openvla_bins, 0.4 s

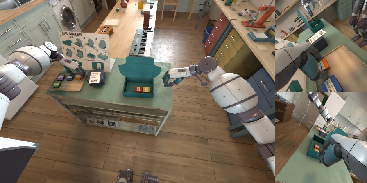R 200 -47 733, -25 50 83, -93 -35 -8, 0, tips 21 50 153, 30 65 154, 6 63 154. L -495 -130 906, -1 57 82, -100 -5 3, 41, tips 21 -27 153, 30 -89 154, 6 -89 154. Base. Head 8 55. Camera 1503, 0 -57 -82

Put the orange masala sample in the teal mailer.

128 128 128 128 128 128 0 128 128 128 128 128 128 128 128 128 151 101 74 129 116 110 56 128 128 128 128 128 128 128 128 128 128 128 128 128 128
